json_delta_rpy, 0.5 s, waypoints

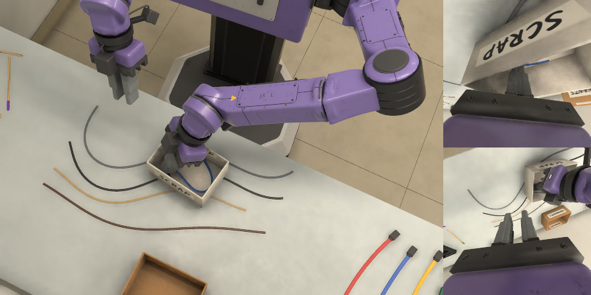R 427 -114 985, 34 20 -92, 13 96 26, 20. L 489 -5 832, 35 -26 -90, 77 63 12, 0. Camera 846 187 1979, -36 -8 -93, -34 94 5

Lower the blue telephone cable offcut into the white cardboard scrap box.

{"right": {"position": {"x": -0.2, "y": 0.3, "z": 0.1}}, "left": {"position": {"x": 0.0, "y": 0.2, "z": -0.1}, "rotation": {"roll": 0.0, "pitch": -0.1, "yaw": 0.0}, "grip": 0.21}}
